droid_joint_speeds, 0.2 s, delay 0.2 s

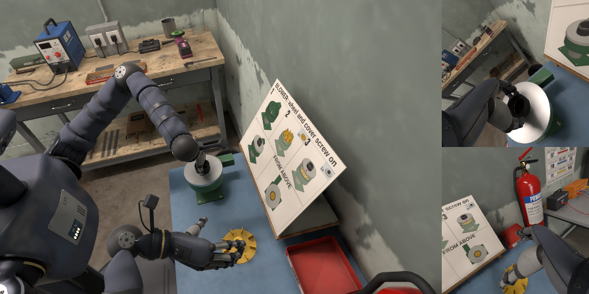R joints 76 48 -63 136 33 -97 137, 531 -135 204, 61 52 -60, 67 -74 3, 96, tips 15 -12 123, 21 106 124, 4 106 125, -13 107 122, -28 104 102. L joints 124 20 -121 99 104 -103 154, 497 162 130, 0 -1 -100, -4 -100 1, 47, tips 11 -16 124, 24 -79 125, 5 -78 125, -10 -43 56, -22 -42 51. Torso joints 572. Base. Camera 555 -423 779, 2 71 -70, 98 -15 -12

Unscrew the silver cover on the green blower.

[-0.01, 0.01, -0.01, -0.01, -0.01, 0.02, 0.00, 0.00, 0.000, 0.000, 0.000, 0.000, 0.000, 0.000, 0.000, 0.000, 0.000, 0.000, 0.000, 0.000, 0.000, 0.000, 0.000, 0.04, -0.04, -0.08, -0.01, 0.05, 0.09, 0.00, 0.34, 0.001, 0.037, 0.000, 0.000, -0.032, 0.000, 0.005, -0.039, 0.001, 0.001, 0.008, 0.011, 0.000, 0.000, 0.000, 0.003, 0.000, 0.000, 0.00]
